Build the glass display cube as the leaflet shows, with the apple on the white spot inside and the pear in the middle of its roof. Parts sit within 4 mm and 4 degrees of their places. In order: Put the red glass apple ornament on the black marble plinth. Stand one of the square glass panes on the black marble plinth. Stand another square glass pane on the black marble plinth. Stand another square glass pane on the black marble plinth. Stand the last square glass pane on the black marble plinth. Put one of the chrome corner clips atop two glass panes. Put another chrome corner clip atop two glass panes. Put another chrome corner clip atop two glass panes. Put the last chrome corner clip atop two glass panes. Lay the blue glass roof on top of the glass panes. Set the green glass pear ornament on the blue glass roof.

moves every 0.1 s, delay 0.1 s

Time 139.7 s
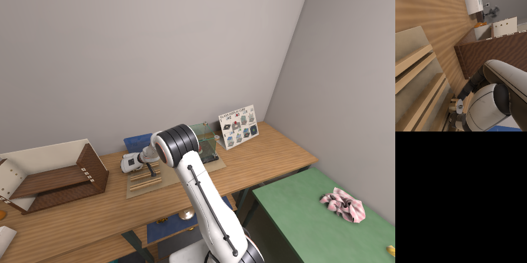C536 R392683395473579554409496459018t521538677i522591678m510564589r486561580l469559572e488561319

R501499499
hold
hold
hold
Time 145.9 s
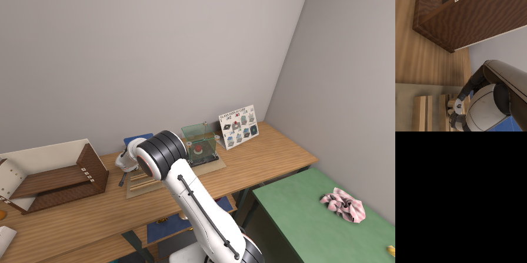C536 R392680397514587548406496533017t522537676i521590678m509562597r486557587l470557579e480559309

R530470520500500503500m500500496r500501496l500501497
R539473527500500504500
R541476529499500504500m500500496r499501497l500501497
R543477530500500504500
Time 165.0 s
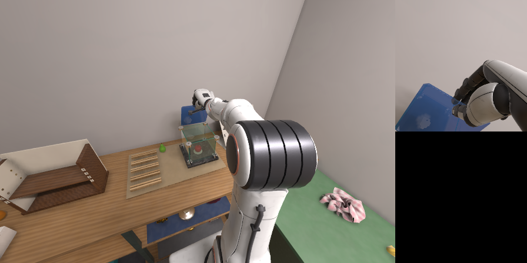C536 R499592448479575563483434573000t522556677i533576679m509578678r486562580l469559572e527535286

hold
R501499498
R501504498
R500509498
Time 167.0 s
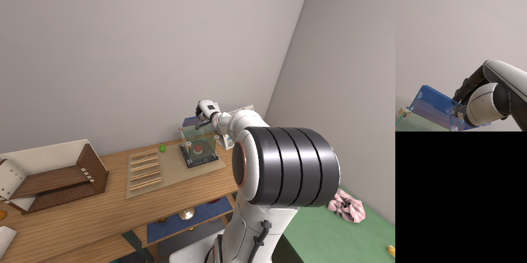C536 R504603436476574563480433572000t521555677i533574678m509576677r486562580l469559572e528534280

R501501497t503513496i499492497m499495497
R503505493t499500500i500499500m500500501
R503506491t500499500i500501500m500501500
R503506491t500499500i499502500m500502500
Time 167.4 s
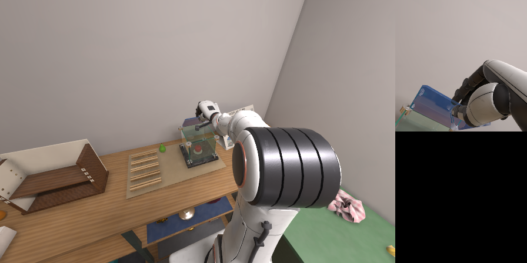C536 R504605435477574563480433572001t521553678i534574678m509576677r486562580l469559572e528534279

R503506492t501500499i500504500m500503499
R503508491t501500499i500504500m500504500
R503510491t500495498i500511500m500509500r500497504l501498505
R503512491t500489499i500514501m500513501r500498504
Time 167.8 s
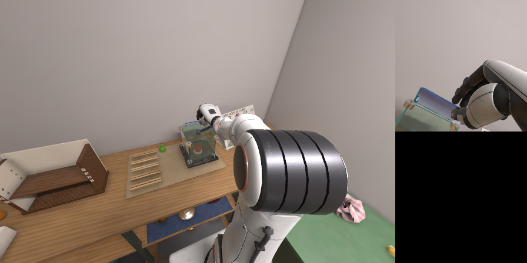C536 R506608431477574563480433571008t521549678i533578678m509579677r486562580l469559572e528534278

R503513492t500484498i501518500m500516500r500497509l501497508
R503513492t500488498i501511500m500510501r500499506l500499505
R503514493t500494498r500499504l500500504
R503517493t500500499r500500503l500500502
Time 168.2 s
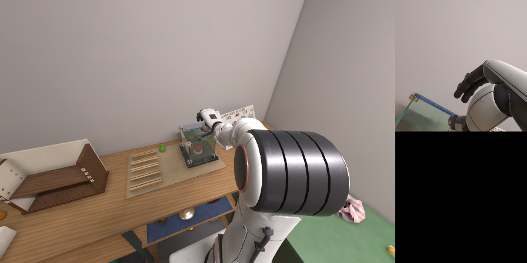C536 R507613428477574563480433571039t521533677i533594679m509594677r486558587l469556579e528534278

R502518494t500504501r500500503l501500502
R502517494t500506502r500500503l501500502
R502516495r500500503l501500502
R502516496r500499502
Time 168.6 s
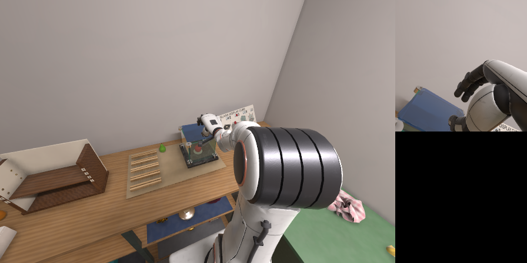C536 R508621425477574563480433571041t521534676i534596679m509596678r486558591l469556582e528534280

R501515497t500501500r500499502l500499501
R500514497l500499501
R501511497
R501510498
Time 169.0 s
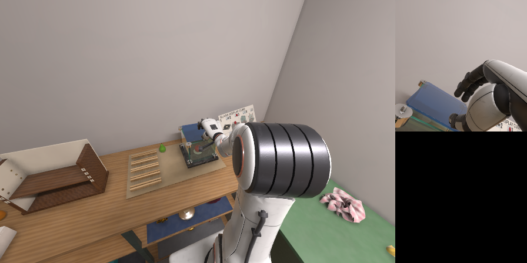C536 R508627424477574563480433571038t521537677i534596679m509596678r486557594l470556584e529535284

R504506490
R509503476
R511495471
R508486479
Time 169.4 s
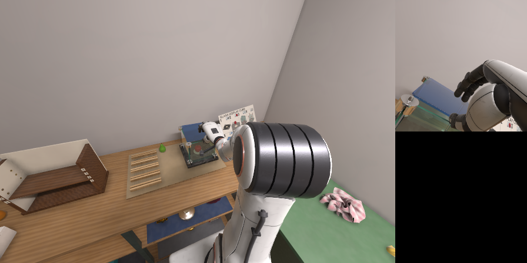C536 R510631419477574563480433571038t521537677i534596679m509596678r486557594l469555584e529535282

R504480490
R502476496
R501478499
R500488500
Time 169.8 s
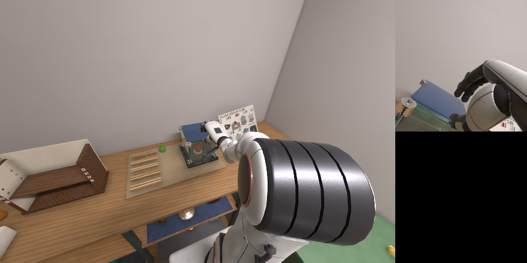C536 R513623413477574563480433571038t521537677i534596679m509596678r486557594l469555584e528534271

R500496500
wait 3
R500499500
hold
R499500500
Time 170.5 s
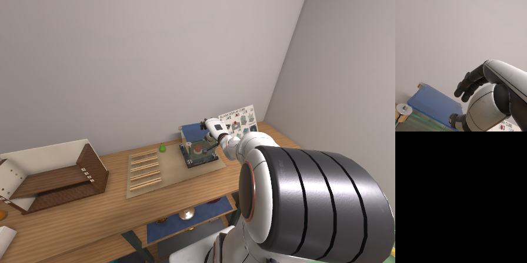C536 R513620414477574563480433571038t521537677i534596679m509596678r486557594l469555584e527534269

hold
R500500500
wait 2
Rt506502500i500506500m500501500
Rt540521496i502526501m500517504r500499507l501500502
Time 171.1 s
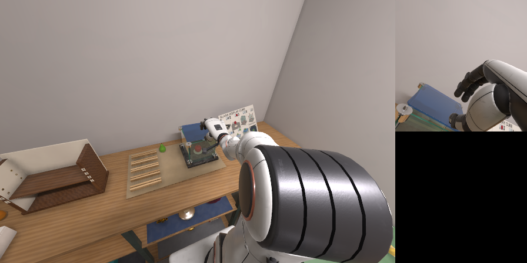C536 R512620414477574563480433571038t521537677i534596679m509596678r486557594l469555584e527534269

Rt567548479i504570488m500563503r497513549l500499519
Rt566573455i503587471m499589489r491573576l490531557
Rt528583439i502574462m497597464r489635545l473589553
Rt493567447i500538472r491626502l471611518
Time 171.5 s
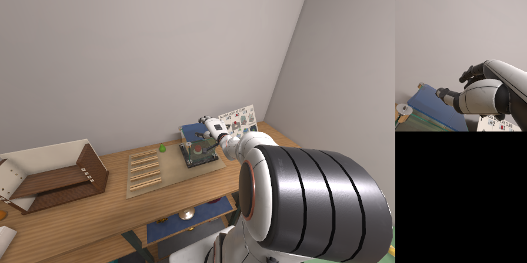C536 R512620414477574563480433571057t589580658i538662669m509655682r483570646l470556610e527534269

Rt481539469i500515486r499572474l481582485
Rt488512492i498499501m499504496r501519486l496531483
Rt497491508i490468526m499468522r501492506l500504497
Rt493470518i485422541m499400527r503439524l503476514
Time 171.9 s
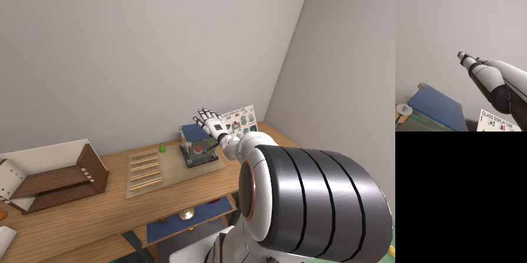C536 R512620414477574563480433571040t583646605i537701641m506715648r476696648l442666629e527534269

Rt479450517i490387531m502359480r507378497l516416511
Rt460438504i497401510m503386440r509379444l525394471
Rt460447492i501442496m504448437r507426430l520420446
Rt470465490r503480454l512473449
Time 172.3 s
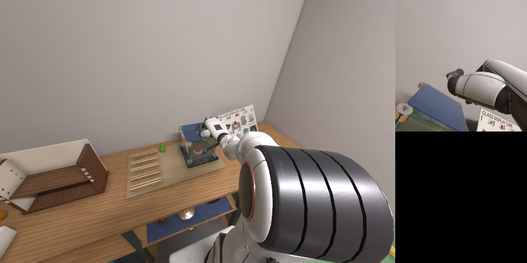C536 R512620414477575562479433572000t561599625i524590682m507572640r483576647l455583639e527534269

Rt487486496i500496499m501497490l505497480
Rt492497495i501496499m500499497r501500492l502500492
R497500505499501499500t498499498m500500495r500501493l501500495
R491502512499502496500t498498498
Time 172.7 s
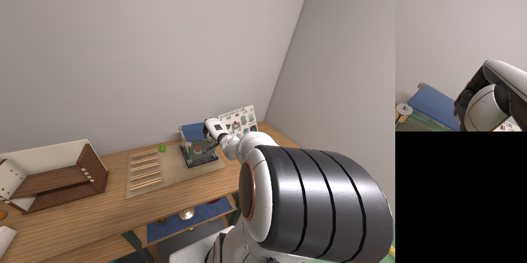C536 R512620414477574563480433571000t533564617i524571678m509561609r486556599l469554589e527534269

R486503521498504493500t498499498
R481504527496505492500
R478504532494505491500
R476505535493505491500
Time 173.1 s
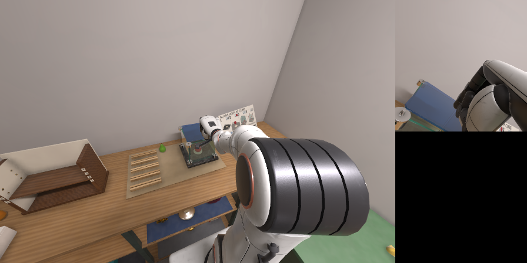C536 R507622422486578561478438575000t530563614i525568677m509562605r486557594l469555585e528534274

R475505537490504492500
R473505541488501494500
R476504537489500497500
R484503528492500498500
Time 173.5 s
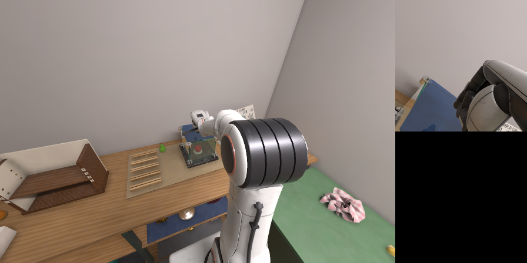C536 R497625439499588548475454585000t530563614i525568677m509562605r486557594l469555585e525536290

R489500520495500499500
R490500518495499500500
R490501519495499500500
R486503527493497500500
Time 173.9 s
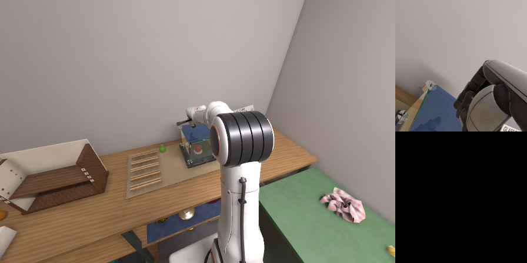C536 R490627449501593537474465590000t530563614i525568677m509562605r486557594l469555585e522540302

R480505535491496501500
R479509536490494503500
R482513531492493505500
R490516520496494505500
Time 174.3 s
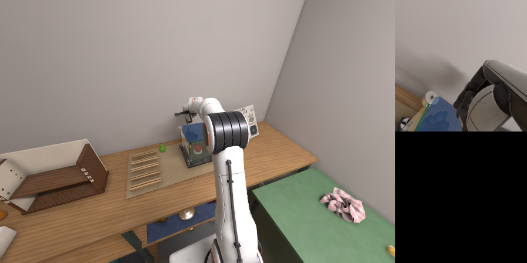C536 R482630462498597523469478592000t530563614i525567677m509562605r486557594l469555585e518550319

R496519508
R500514500502499502500
hold
R501499499
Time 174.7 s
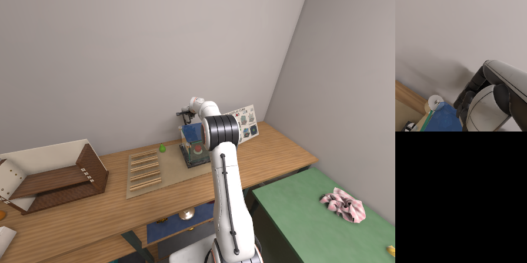C536 R479638467493598518464481592000t530563614i525567677m509562605r486557594l469555585e518556327

hold
hold
hold
hold
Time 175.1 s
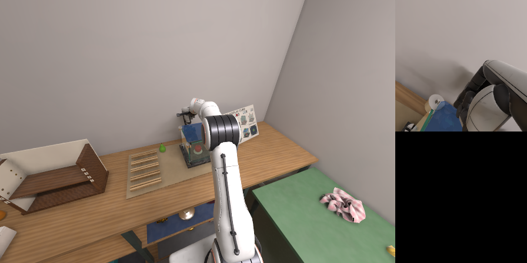C536 R479638467492598519465479591000t530563614i525567677m509562605r486557594l469555585e518556327

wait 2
R501499498
R501498496
R502498495
R502498495
R502499496
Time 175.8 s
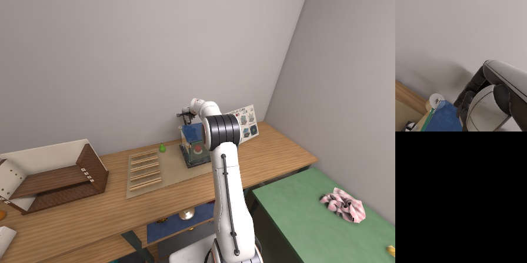C536 R480638466492598519465479591000t530563614i525568677m509562605r486557594l469555585e518555326

R502499495
R502499495
R502499495
Ri499500500
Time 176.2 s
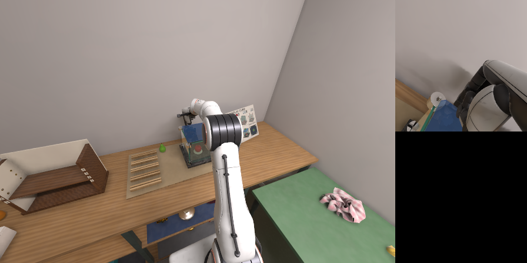C536 R480638464492598519465479591000t530563614i525568677m509562605r486557594l469555585e519554325

R501499497
R501499498
hold
hold
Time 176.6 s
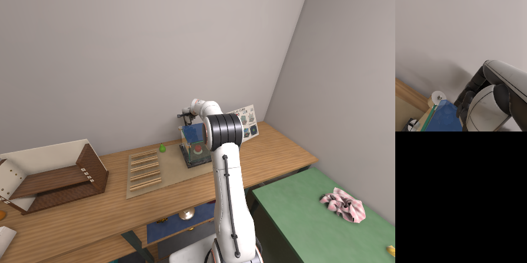C536 R480638464492598519465479591000t530563614i524569677m509562605r486557594l469555585e519554325

R500497501
R499494503
R499486498i500499500
R500479489499500500500
R500481472498500499500
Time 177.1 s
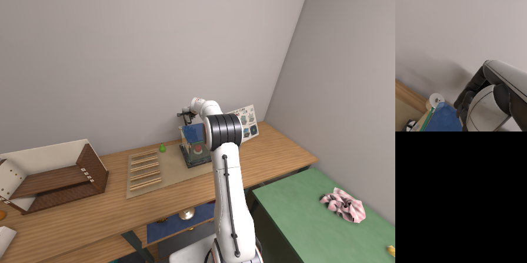C536 R480636464492598519465480591000t530563614i524568677m509562605r486557594l469555585e519554324

R499490457497500499500
R499497448497500499500
R500499447496500498500
R500500447495500498500
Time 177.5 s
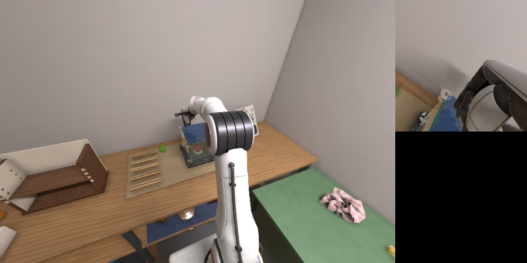C536 R480631448493598517465482592000t530563614i524568677m509562605r486557594l469555585e520545311

R500501447494500498500
R500504451494500498500
R500509458495499498500
R500517474
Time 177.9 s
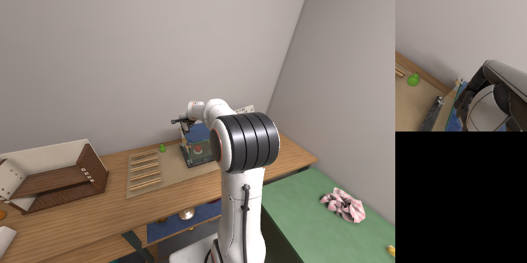C536 R480631426496599511465488593000t530563614i524568677m509562605r486557594l469555585e522538295

R500520489
R500515497498500500500
hold
hold
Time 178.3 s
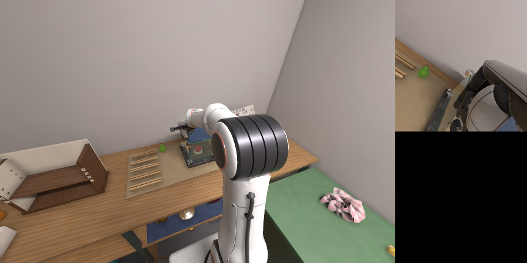C536 R480638419497600509464491593000t530563614i524568677m509562605r486557594l469555585e522537292

hold
R502499499
R503499500
R505499501
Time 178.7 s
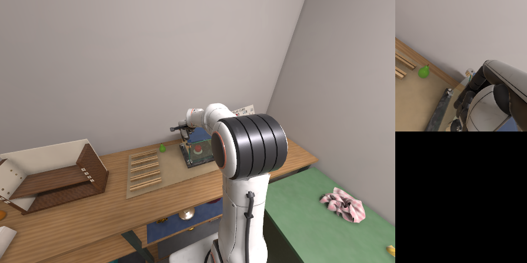C536 R480638419497600508464491593000t530563614i524568677m509562605r486557594l469555585e522537292

R505499501
R504499501
R504499500
R504499500i500499500
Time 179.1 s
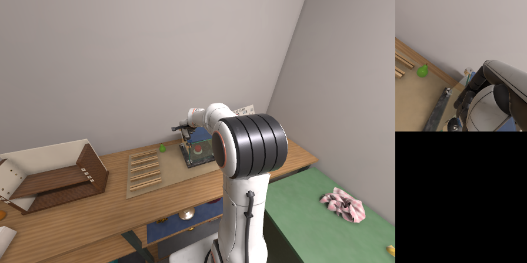C536 R481638420496600508464491593000t530563614i524567677m509562605r486557594l469555585e522537293

R504499500
R503499500i500501500
R503499500i500501500
Ri500502501
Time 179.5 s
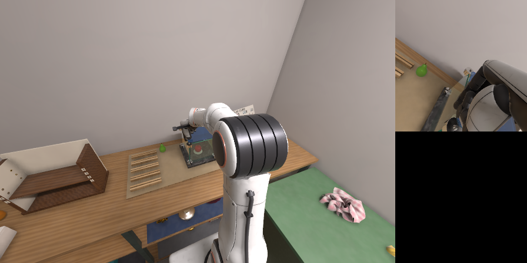C536 R482638420497600508464491593000t530563614i525566676m509562605r486557594l469555585e523537293

Ri499503501
hold
Ri499504501
hold
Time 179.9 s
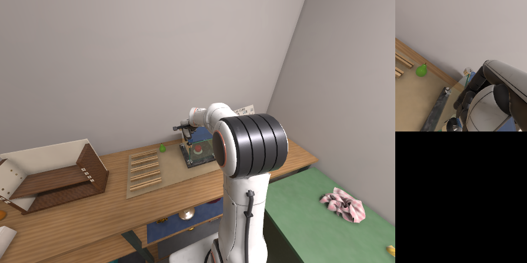C536 R483638420496600508464491593000t529562614i525566676m509562605r486557594l469555585e523537293

R501499499i499504501
R499498498i499505502
R498495498
R502486498
R510478498i500499500
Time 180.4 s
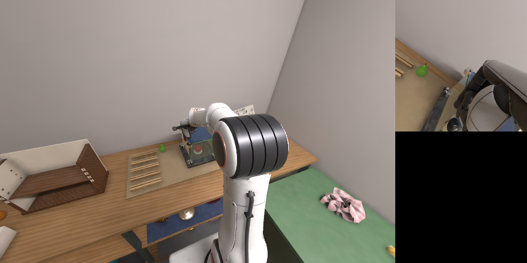C536 R482638420497600508464491593000t530562614i524570677m509562605r486557594l469555585e522537292

R527482498
R543491499
R551497499
R554499499500500500500i500501500
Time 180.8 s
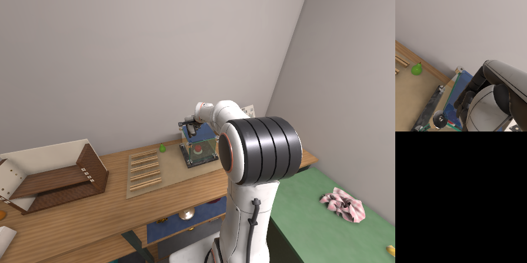C536 R490631420497600509464491593000t530563614i524568677m509562605r486557594l469555585e525536289

R554500499501500500500
R553500499
R549504499500500500500
R541509499i499502501
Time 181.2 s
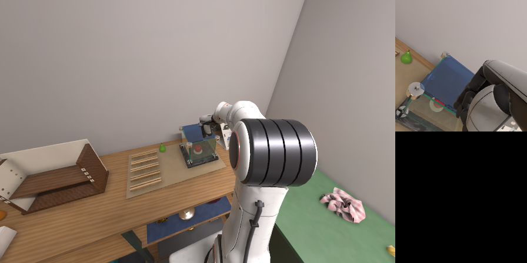C536 R516631420496599510464489593000t529562614i525565676m509562605r486557594l469555585e529536287

R525516499
R509519499
R501514499i500501500
hold
